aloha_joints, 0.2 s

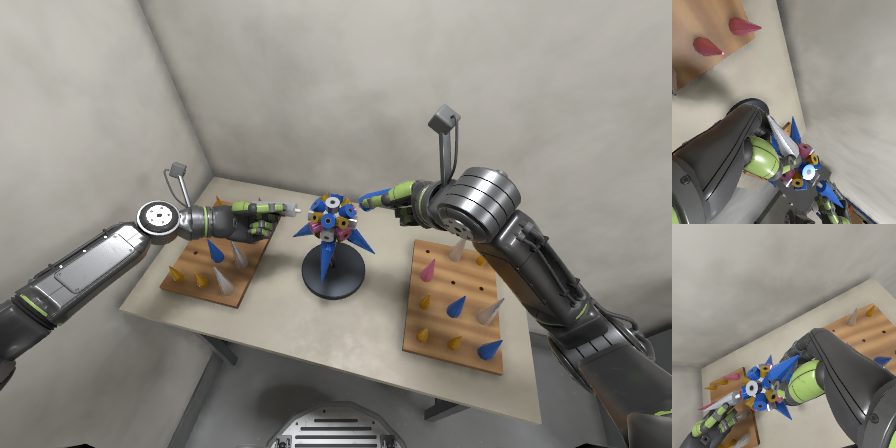R joints 34 28 -35 132 27 -98 127, 457 -68 1022, 33 75 -57, 63 -62 -46, 12, tips 15 28 124, 16 65 125, 7 45 63, -10 43 55, -22 42 51. L joints 32 49 -47 93 115 -40 81, 501 108 948, 6 -98 17, -48 12 87, 11, tips 15 -29 124, 15 -67 125, 6 -45 63, -10 -42 56, -22 -42 51. Torso joints 456. Base. Head 0 52. Camera 98 1 1418, 61 0 -79, 0 -100 0
[0.556, 0.851, -0.821, 1.624, 2.007, -0.704, 1.419, 0.12, 0.015, -0.029, 0.124, 0.015, -0.067, 0.125, 0.006, -0.045, 0.063, -0.010, -0.042, 0.056, -0.022, -0.042, 0.051, 0.590, 0.483, -0.618, 2.306, 0.476, -1.714, 2.210, 0.13, 0.015, 0.028, 0.124, 0.016, 0.065, 0.125, 0.007, 0.045, 0.063, -0.010, 0.043, 0.055, -0.022, 0.042, 0.051, 0.456, 0.000, 0.000, 0.000, -0.001, 0.907]

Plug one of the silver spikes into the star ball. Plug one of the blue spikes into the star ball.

[0.557, 0.851, -0.821, 1.625, 2.007, -0.704, 1.419, 0.00, 0.015, -0.040, 0.121, 0.016, -0.054, 0.122, 0.006, -0.045, 0.063, -0.011, -0.043, 0.056, -0.021, -0.041, 0.051, 0.586, 0.485, -0.617, 2.307, 0.474, -1.710, 2.209, 0.00, 0.016, 0.041, 0.121, 0.017, 0.052, 0.121, 0.007, 0.045, 0.063, -0.010, 0.044, 0.055, -0.021, 0.041, 0.051, 0.456, 0.000, 0.000, 0.000, -0.003, 0.905]
